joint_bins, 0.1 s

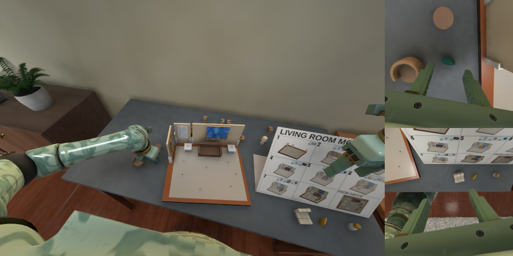R joints 103 77 -94 130 133 -115 79, 338 -333 319, -1 -1 -100, 20 -98 1, 68. L joints 37 53 -63 109 73 -87 67, 397 266 60, 16 -3 -99, -18 -98 0, 51. Torso joints 415. Base. Head 12 49. Camera 118 16 649, 65 13 -75, 20 -98 0

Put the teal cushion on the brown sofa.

128 128 128 128 128 128 128 158 127 127 128 125 126 130 126 119 128 128 128 128 128 128
